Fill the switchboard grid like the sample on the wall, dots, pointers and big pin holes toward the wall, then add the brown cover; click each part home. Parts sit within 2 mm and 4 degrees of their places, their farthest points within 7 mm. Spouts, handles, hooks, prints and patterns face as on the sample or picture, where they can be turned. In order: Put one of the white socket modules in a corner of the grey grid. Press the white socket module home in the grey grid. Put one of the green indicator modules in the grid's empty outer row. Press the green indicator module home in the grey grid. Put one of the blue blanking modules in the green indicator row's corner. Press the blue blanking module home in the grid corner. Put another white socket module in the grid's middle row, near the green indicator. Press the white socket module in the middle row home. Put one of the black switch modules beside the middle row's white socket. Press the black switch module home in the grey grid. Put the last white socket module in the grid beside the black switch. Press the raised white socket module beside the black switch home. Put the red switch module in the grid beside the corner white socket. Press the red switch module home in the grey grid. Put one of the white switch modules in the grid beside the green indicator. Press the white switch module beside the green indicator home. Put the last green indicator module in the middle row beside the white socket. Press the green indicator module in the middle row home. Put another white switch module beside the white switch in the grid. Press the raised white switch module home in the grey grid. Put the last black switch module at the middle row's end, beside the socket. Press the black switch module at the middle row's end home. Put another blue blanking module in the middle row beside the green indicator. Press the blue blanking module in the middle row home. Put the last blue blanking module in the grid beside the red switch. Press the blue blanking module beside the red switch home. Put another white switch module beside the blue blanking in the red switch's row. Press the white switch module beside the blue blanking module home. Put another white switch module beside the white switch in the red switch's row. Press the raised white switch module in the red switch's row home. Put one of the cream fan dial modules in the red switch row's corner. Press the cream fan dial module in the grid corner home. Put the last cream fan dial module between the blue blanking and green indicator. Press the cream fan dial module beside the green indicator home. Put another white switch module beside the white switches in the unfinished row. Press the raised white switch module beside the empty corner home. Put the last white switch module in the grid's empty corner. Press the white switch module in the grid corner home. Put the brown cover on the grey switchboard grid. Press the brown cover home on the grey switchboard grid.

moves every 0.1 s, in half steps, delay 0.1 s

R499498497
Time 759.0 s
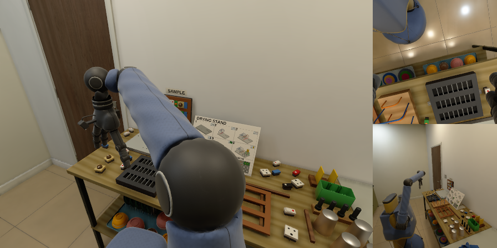C526 R433597385499600500423499564152t500408677i515590678m485590678e506545297

R499496497
R499492497e502494501
R498484499e498486499
R498478499e498478499
R499472497e499472502
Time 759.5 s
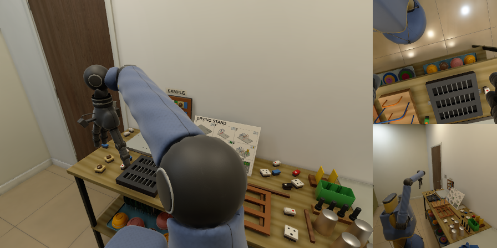C526 R433595385499600500423499564152t500408677i515590678m485590678e506543297

R499466497e499466502
R499458497e499460502
R499452497e503458504
R498448499e508456506
R498442499e515458510
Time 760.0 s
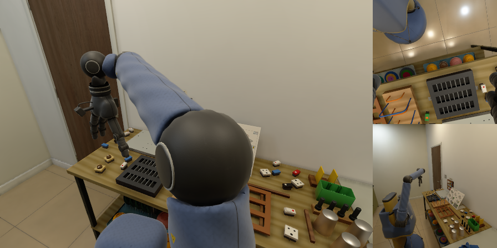C526 R433585385499600500423499564152t500408677i515590678m485590678e506534297

R499448497e508458506
R499452497e502456501
R497456496e496456498
R497456496e498456499
R499456497e499456502
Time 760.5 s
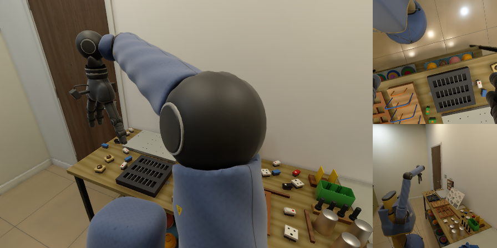C526 R433572385499600500423499564152t500408677i515590678m485590678e508523298

R498454499e499456502
R498452499e501456503
R499452497e502456501
R499456497e500456500
R499454497e501458503
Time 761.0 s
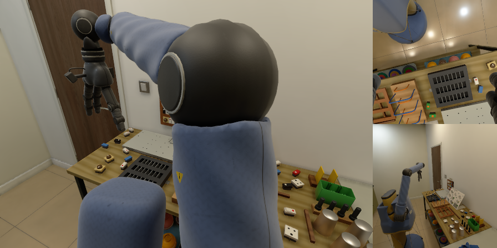C526 R433561385499600500423499564152t500408677i515590678m485590678e508511298

R497454496e499458502
R499456497e498456499
R499456497e502456501
R499454497e501458503
R498454499e499458502
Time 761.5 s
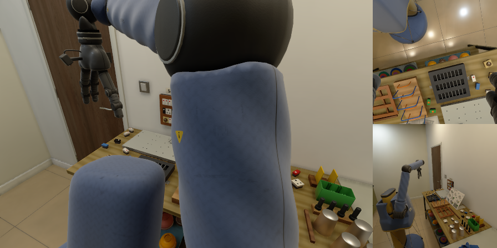C526 R433549385499600500423500564152t500408677i515590678m485590678e508499298

R498454499e501458503
R497454496e501458503
R497456496e498456499
R499454497e500456500
R499456497e499456502
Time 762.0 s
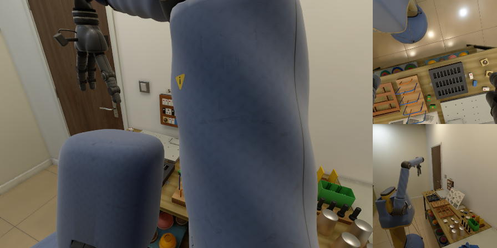C526 R433538385499600500423499564152t500408677i515590678m485590678e508488298

R499454497e501456503
R499454497e501456503
R499452497e504456502
R499452497e502456501
R497454496e500456500
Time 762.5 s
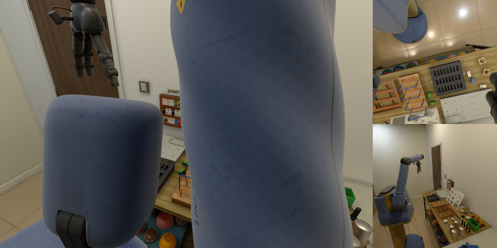C526 R433526385499600500423499564152t500408677i515590678m485590678e508476298

R497456496e497456501
R496454498e499456502
R498454499e501456503
R499454497e502456501
R499454497e502456501
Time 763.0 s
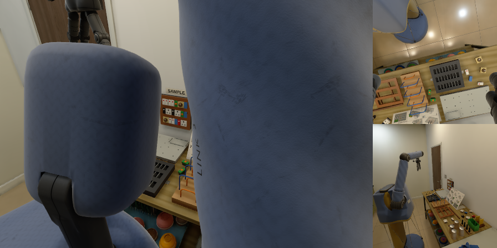C526 R433515385499600500423500564152t500408677i515590678m485590678e508465298

R499454497e500456500
R499456497e499456502
R497456496e497456501
R497458496e495456497
R499464497e489456495
